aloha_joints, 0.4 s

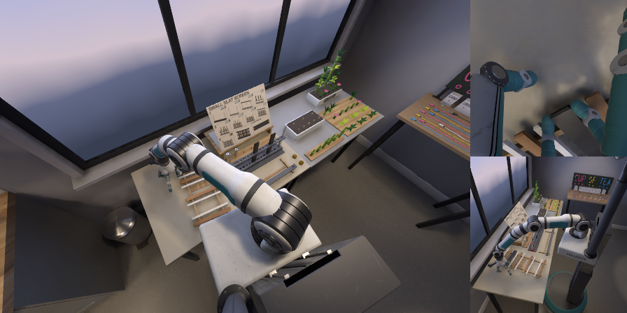R joints -28 84 53 0 43 117, 642 312 23, 0 0 -100, 2 -100 0, 58, tips 0 -36 145, 109 -35 133, 23 30 146, -22 29 146, -108 -35 134. Torso joints 861. Base. Camera 8 161 1015, 50 -23 -83, -41 -91 0
[-0.491, 1.465, 0.931, 0.005, 0.743, 2.034, 0.37, 0.000, -0.036, 0.145, 0.109, -0.035, 0.133, 0.023, 0.030, 0.146, -0.022, 0.029, 0.146, -0.108, -0.035, 0.134, 0.861, 0.000, 0.000, 0.000]

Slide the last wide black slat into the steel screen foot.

[-0.481, 1.335, 1.065, 0.005, 0.739, 2.024, 0.34, 0.000, -0.035, 0.145, 0.104, -0.034, 0.136, 0.021, 0.029, 0.146, -0.020, 0.028, 0.146, -0.102, -0.033, 0.138, 0.862, 0.000, 0.000, 0.000]
